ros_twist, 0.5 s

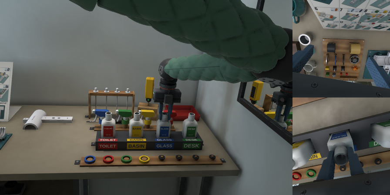R 713 -502 939, 0 0 -100, 18 -98 0, 26. L 716 569 1107, 0 0 -100, 0 -100 0, 110. Base. Camera -257 -467 1383, 93 5 -35, 8 -99 7

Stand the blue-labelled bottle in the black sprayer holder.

right_twist: {linear: {x: 0.001, y: -0.001, z: -0.001}, angular: {x: 0.00, y: 0.00, z: 0.00}}
right_gripper: {position: 0.042}
left_twist: {linear: {x: 0.000, y: 0.000, z: 0.000}, angular: {x: 0.00, y: 0.00, z: 0.00}}
left_gripper: {position: 0.110}
cmd_vel: {linear: {x: 0.000, y: 0.000}, angular: {z: 0.000}}
